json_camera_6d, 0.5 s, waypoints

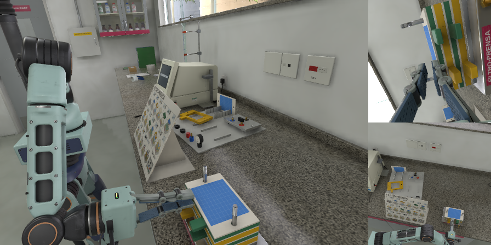R 1 184 485, 94 -7 34, -6 93 37, 13. Base. Camera 498, -7 -91 -41
{"arm": {"position": [0.001, 0.184, 0.485], "rotation": [0.345, 0.369, -0.863, -0.065, 0.927, 0.370], "gripper": 0.013}, "base": [0.000, 0.000, 0.000]}

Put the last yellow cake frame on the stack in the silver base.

{"arm": {"position": [0.018, 0.074, 0.523], "rotation": [0.556, 0.316, -0.769, -0.277, 0.942, 0.187], "gripper": 0.013}, "base": [0.000, 0.000, 0.000]}
